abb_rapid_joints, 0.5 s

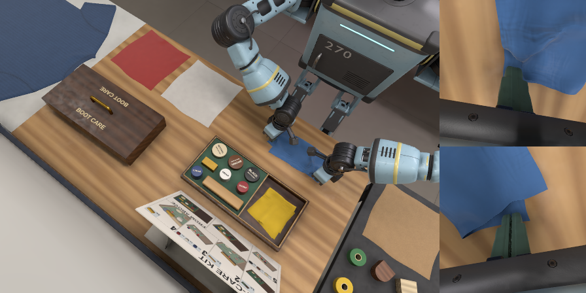R joints 116 18 -128 111 -97 54 21, 379 -83 13, 0 0 -100, 95 -30 0, 1. L joints 112 28 -124 106 85 -59 -27, 421 138 14, -2 0 -100, -96 27 2, 0. Torso joints 466. Base. Camera 926 -31 969, -37 -19 -91, -56 82 6
T_ROB_R: MoveAbsJ [115.8,17.5,-128.4,111.1,-97.4,54.0,21.0], vmax, fine, tool0;
T_ROB_R: g_MoveTo 1.0;
T_ROB_L: MoveAbsJ [112.2,28.1,-123.8,106.2,84.7,-58.7,-27.4], vmax, fine, tool0;
T_ROB_L: g_MoveTo 0.0;
Set_torso [465.7];
Set_base [0.0,0.0,0.0];

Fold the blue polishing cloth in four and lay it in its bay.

T_ROB_R: MoveAbsJ [119.7,22.0,-127.8,116.6,-97.2,54.4,15.3], vmax, fine, tool0;
T_ROB_R: g_MoveTo 17.0;
T_ROB_L: MoveAbsJ [114.8,28.0,-121.8,107.8,87.6,-61.6,-32.0], vmax, fine, tool0;
T_ROB_L: g_MoveTo 17.1;
